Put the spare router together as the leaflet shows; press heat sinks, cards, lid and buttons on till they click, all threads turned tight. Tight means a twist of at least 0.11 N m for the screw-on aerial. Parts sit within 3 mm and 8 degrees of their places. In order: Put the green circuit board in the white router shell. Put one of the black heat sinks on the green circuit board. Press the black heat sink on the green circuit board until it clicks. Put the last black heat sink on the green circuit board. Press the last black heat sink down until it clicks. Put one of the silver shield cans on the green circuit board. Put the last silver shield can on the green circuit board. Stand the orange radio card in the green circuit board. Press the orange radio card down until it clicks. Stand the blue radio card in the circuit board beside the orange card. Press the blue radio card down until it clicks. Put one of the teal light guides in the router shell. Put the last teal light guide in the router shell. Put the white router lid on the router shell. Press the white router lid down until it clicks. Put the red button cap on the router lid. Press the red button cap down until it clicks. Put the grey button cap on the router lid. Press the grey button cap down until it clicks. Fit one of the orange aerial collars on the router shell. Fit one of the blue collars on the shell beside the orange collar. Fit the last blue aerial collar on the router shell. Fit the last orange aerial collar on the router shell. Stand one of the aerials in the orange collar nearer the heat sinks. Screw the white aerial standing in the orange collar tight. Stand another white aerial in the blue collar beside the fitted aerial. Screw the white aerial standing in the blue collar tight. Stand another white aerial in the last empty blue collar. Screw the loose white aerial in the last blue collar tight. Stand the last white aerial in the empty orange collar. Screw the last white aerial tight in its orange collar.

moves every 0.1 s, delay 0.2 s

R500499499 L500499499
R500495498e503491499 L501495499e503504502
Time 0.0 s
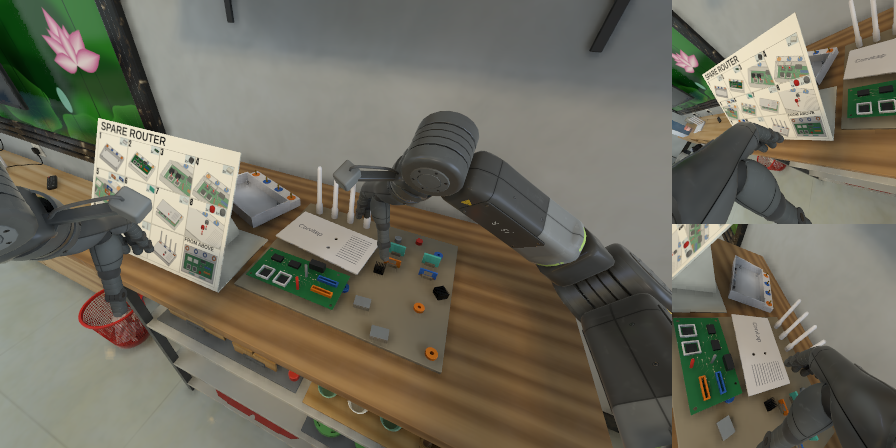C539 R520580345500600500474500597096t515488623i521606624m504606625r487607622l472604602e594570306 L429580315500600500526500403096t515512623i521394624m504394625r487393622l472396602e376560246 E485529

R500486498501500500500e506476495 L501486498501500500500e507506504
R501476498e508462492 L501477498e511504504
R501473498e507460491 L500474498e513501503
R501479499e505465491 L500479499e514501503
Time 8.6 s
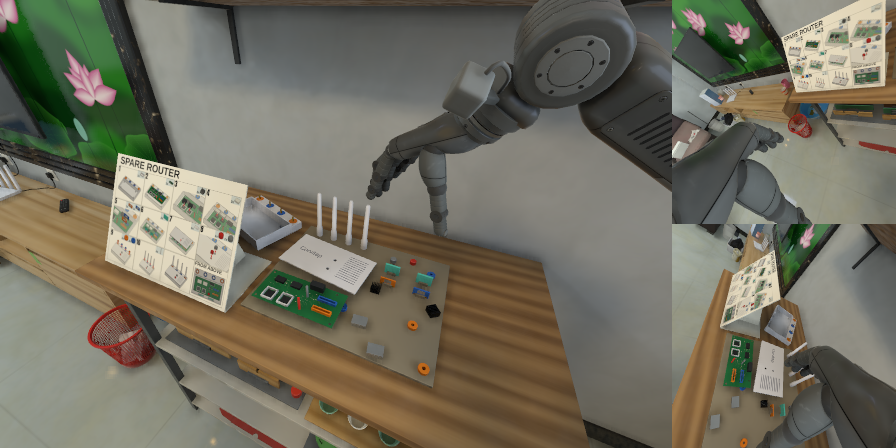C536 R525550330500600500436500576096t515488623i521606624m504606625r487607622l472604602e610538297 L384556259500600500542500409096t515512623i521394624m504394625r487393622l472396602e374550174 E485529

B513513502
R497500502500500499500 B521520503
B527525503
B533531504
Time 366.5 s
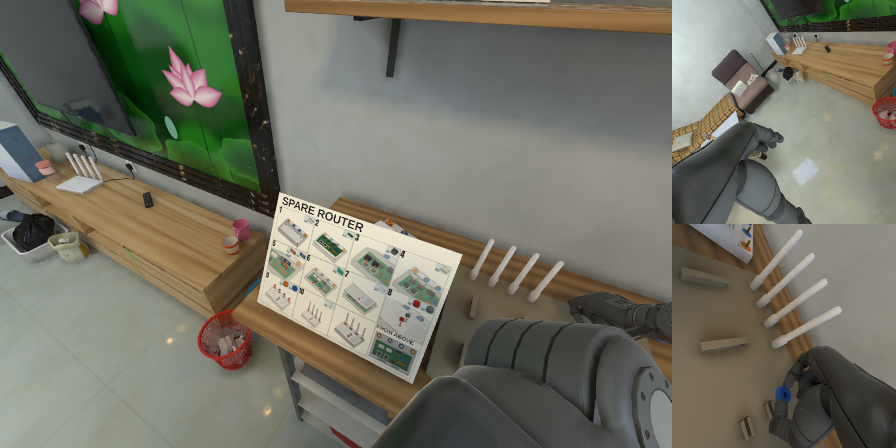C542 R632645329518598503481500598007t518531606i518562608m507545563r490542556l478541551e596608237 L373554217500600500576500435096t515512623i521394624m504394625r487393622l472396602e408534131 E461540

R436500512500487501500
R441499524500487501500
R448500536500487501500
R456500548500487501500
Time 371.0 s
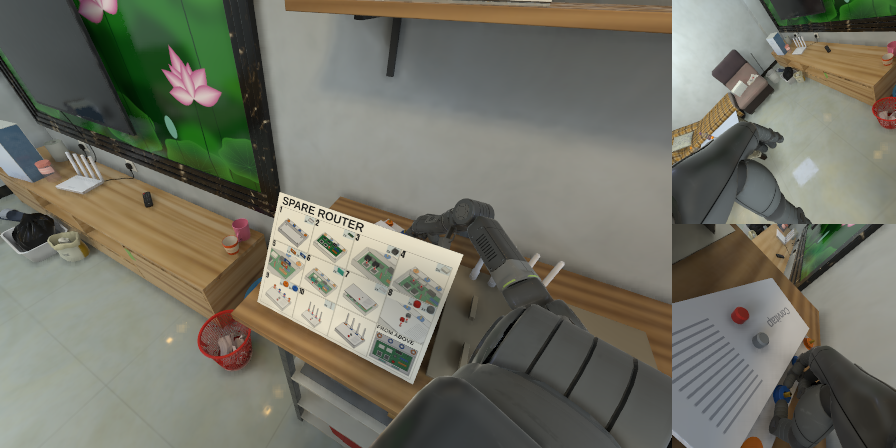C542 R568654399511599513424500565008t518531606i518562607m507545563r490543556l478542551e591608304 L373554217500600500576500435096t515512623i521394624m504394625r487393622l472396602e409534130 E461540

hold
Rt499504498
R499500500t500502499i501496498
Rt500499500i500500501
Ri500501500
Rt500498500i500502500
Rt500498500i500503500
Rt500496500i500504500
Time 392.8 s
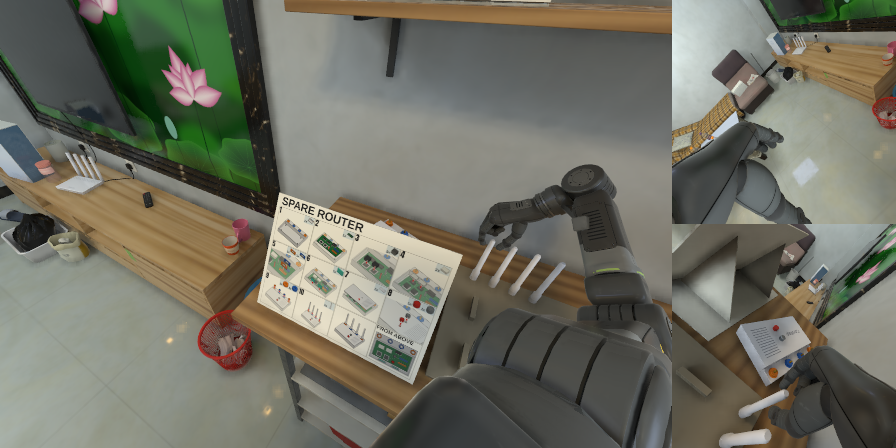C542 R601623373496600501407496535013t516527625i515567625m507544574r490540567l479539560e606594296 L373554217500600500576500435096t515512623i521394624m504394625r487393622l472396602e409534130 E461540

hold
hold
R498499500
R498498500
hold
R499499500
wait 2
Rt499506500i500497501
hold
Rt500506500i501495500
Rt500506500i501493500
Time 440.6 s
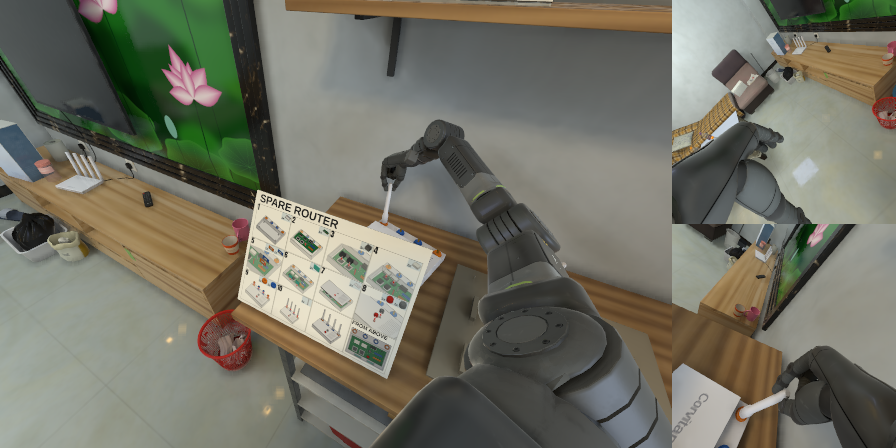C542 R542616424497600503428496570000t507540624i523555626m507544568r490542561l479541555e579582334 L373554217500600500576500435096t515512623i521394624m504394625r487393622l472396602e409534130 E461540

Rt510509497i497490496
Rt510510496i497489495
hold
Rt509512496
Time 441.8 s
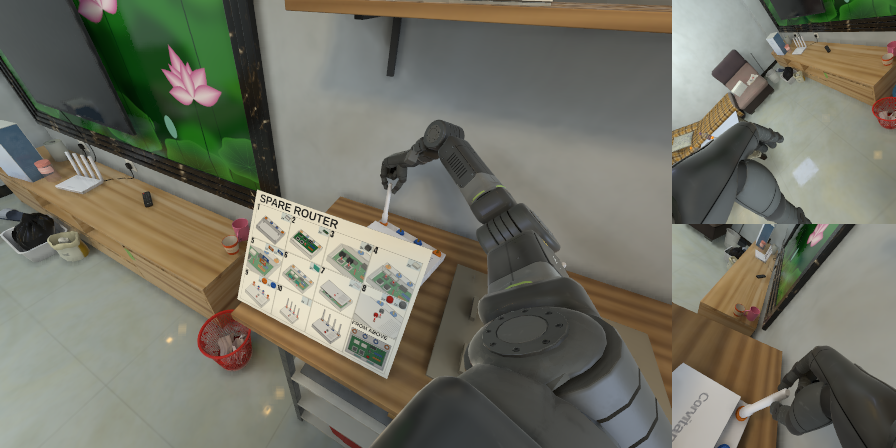C542 R542616424497600502428496570006t514532624i517562626m507544569r490542562l478541556e578582334 L373554217500600500576500435096t515512623i521394624m504394625r487393622l472396602e409534130 E461540

Rt497507499i504493499
Rt505509499i498491498
Rt510511498i495488496
Rt511507499i495491497
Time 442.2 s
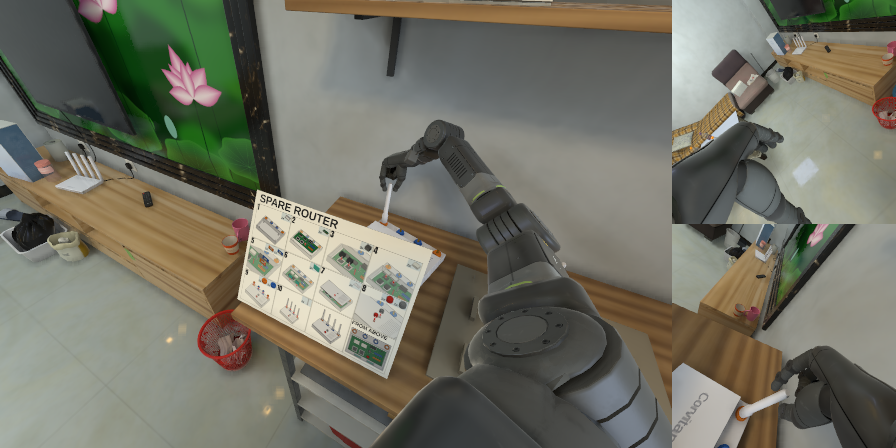C542 R542616424497600502428496570000t506540624i526555625m507544569r490542562l478541556e578582334 L373554217500600500576500435096t515512623i521394624m504394625r487393622l472396602e409534130 E461540

hold
Ri496492497
Rt509508498
Rt510509497i497490496
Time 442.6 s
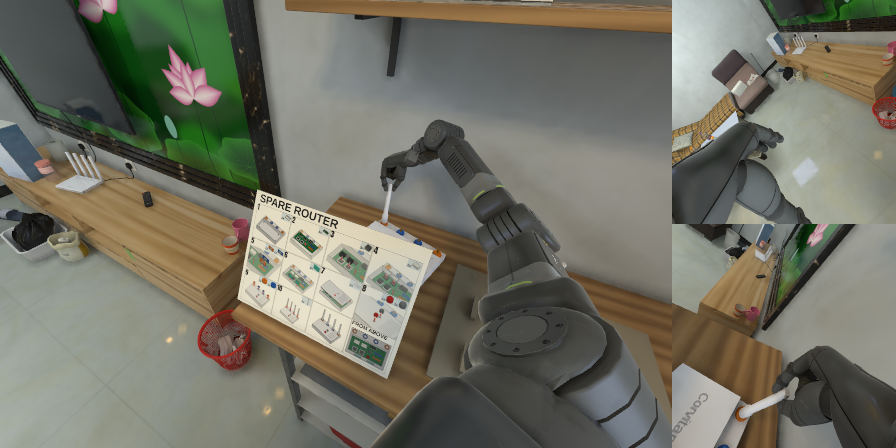C542 R542616424497600503428496570000t508540624i523556626m507544569r490542562l478541556e578581334 L373554217500600500576500435096t515512623i521394624m504394625r487393622l472396602e409534130 E461540

Rt510510496i497490496
hold
Rt510511496i497488496
hold
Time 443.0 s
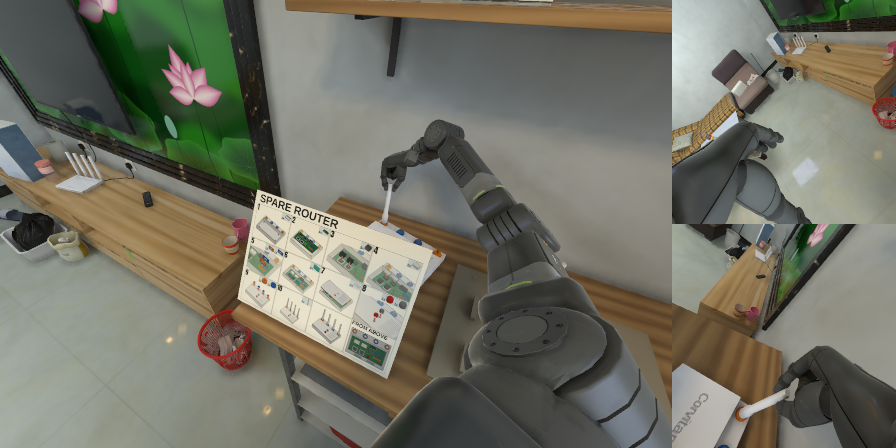C542 R542616424497600502428496570000t510538624i519557626m507544569r490542562l478541556e578582334 L373554217500600500576500435096t515512623i521394624m504394625r487393622l472396602e409534130 E461540

Rt505499500i498501500
Rt503497499i500503499
Rt502495499i500505499
Rt499497500i501503500
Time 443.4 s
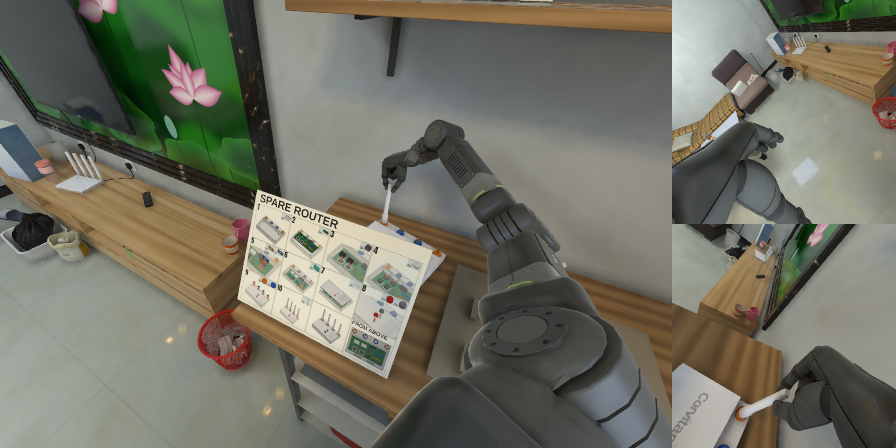C542 R542616424497600502428496570002t515535624i516560626m507544569r490542562l478541556e578581334 L373554217500600500576500435096t515512623i521394624m504394625r487393622l472396602e409534130 E461540

Rt494499500i505501500
Rt490503500i509498500
Rt489505500i510495500
Rt494506500i506494500
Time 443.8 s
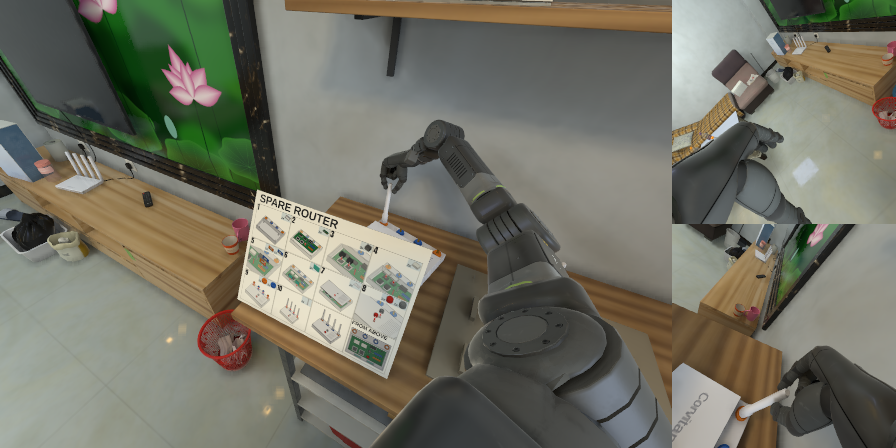C542 R542616424497600502428496570006t512532624i519562626m507544569r490542562l478541556e578582334 L373554217500600500576500435096t515512623i521394624m504394625r487393622l472396602e409534130 E461540

Rt502508500i500492499
Rt508511499i495489497
Rt510512498i494488496
Rt510506499i496492497
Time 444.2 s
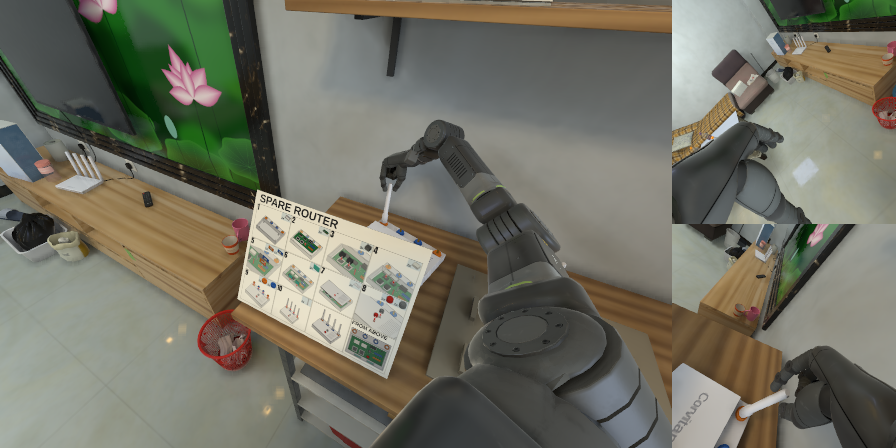C542 R542616424497600502429496570000t507540624i525555626m507544569r490542562l478541556e578582334 L373554217500600500576500435096t515512623i521394624m504394625r487393622l472396602e409534130 E461540

Rt510506498i497492497
Rt510507498i497492497
Rt510508497i496491496
Rt510509496
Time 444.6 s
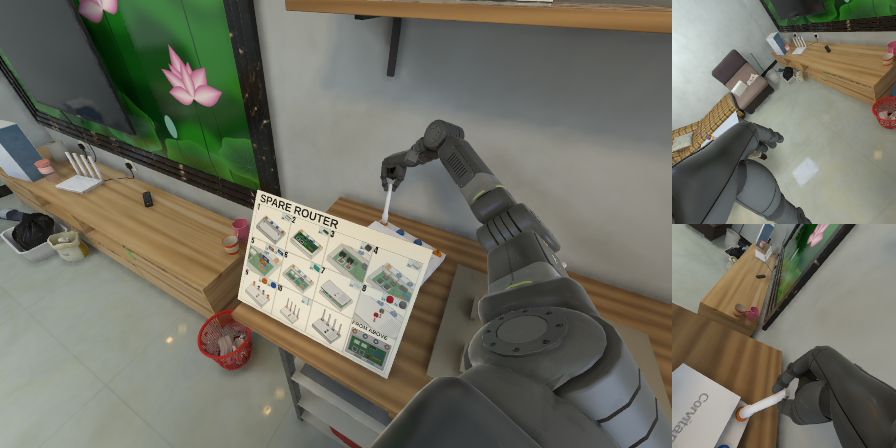C542 R542616424497600503428496570000t508539624i523556626m507544569r490542562l478541556e578582334 L373554217500600500576500435096t515512623i521394624m504394625r487393622l472396602e409534130 E461540

Rt510511496i497489495
hold
Rt509512496
Ri500488496
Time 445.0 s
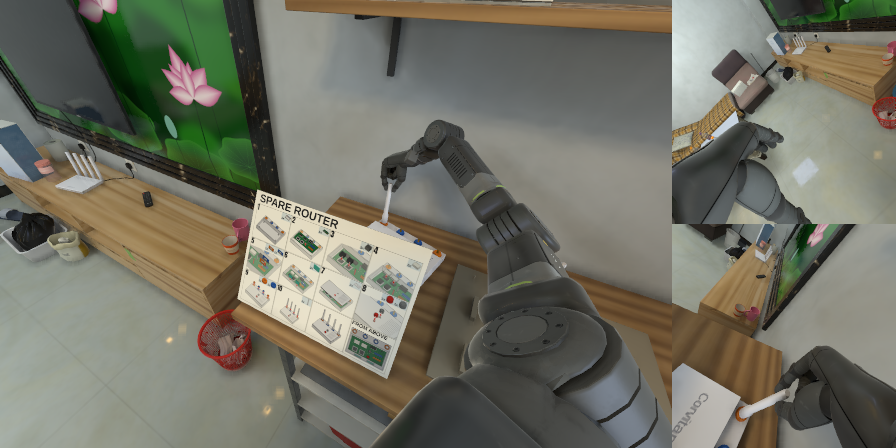C542 R542616424497600502428496570000t512537624i518558626m507544569r490542562l478541556e578582334 L373554217500600500576500435096t515512623i521394624m504394625r487393622l472396602e409534130 E461540

Rt503498500i499502500
Rt502495500i499505500
Rt501495500
Rt496497500i503502500
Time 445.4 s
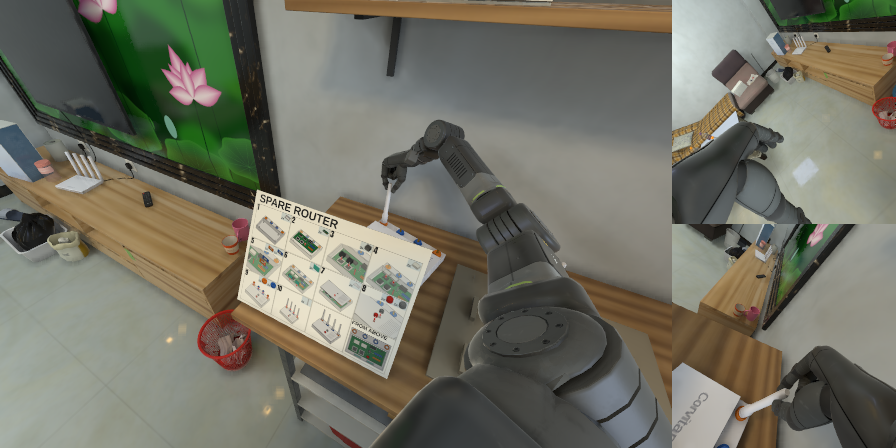C542 R542616424497600502428496570002t515535624i516559626m507544569r490542562l478541556e578582334 L373554217500600500576500435096t515512623i521394624m504394625r487393622l472396602e409534130 E461540

Rt491501500i508499500
Rt488505500i510496500
Rt492507499i508494499
Rt498508499i502493499
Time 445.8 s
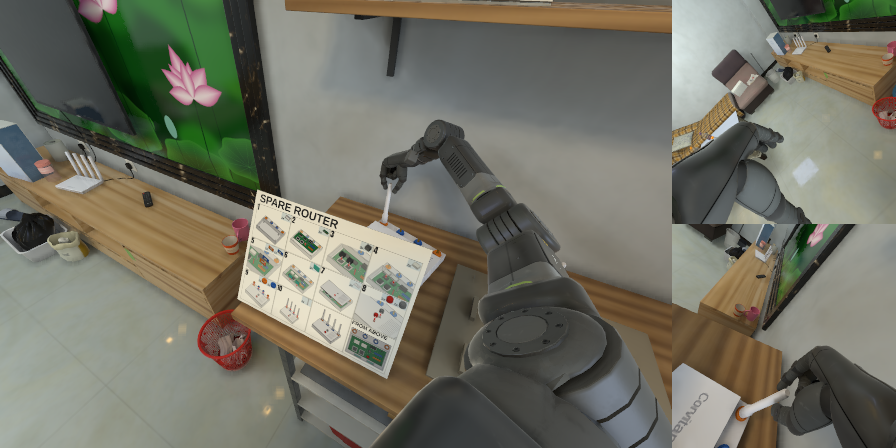C542 R542616424497600502428496570006t510532625i521562626m507544569r490542562l478541556e578582334 L373554217500600500576500435096t515512623i521394624m504394625r487393622l472396602e409534130 E461540

Rt506510499i497490498
Rt510511498i495488497
Rt510506499i495491497
Rt510506499i496492497
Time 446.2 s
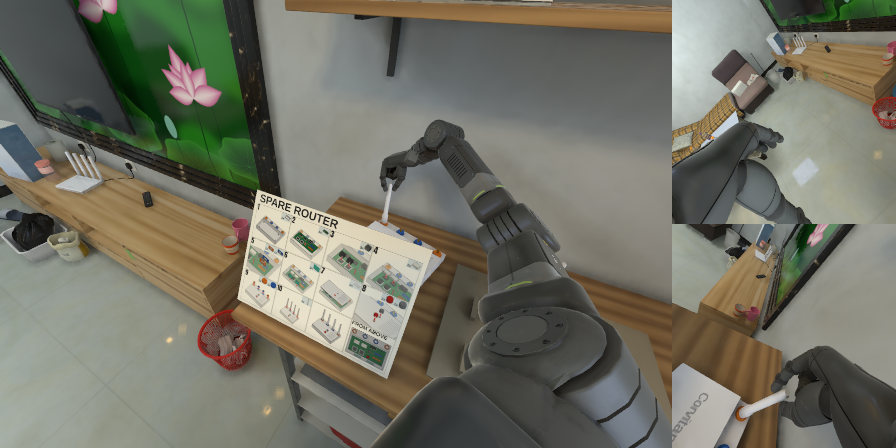C542 R542616424497600502429496570000t506541624i525555625m507544569r490542562l478541556e578581334 L373554217500600500576500435096t515512623i521394624m504394625r487393622l472396602e409534130 E461540

Rt510506498
Rt510508497i497491496
Rt510509497
Rt510510496i496490495
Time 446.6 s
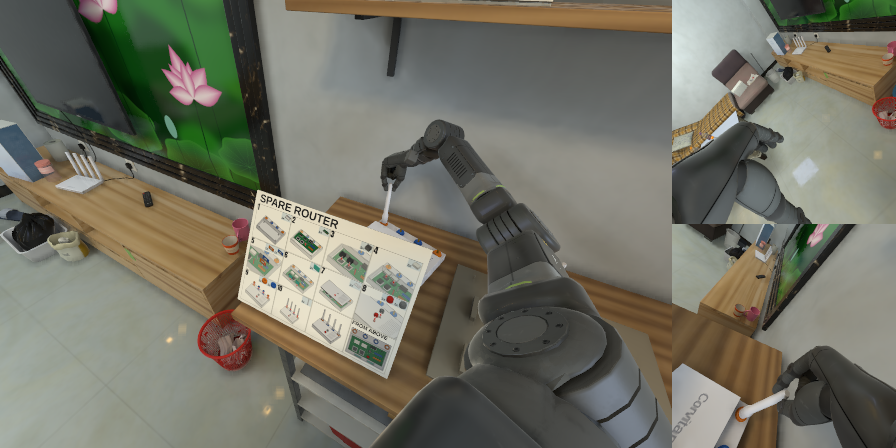C542 R542616424497600502428496570000t508539624i522556626m507544569r490542562l478541556e578581334 L373554217500600500576500435096t515512623i521394624m504394625r487393622l472396602e409534130 E461540

Rt510511496
hold
Rt509512496i500488496
Rt504499500i499501500
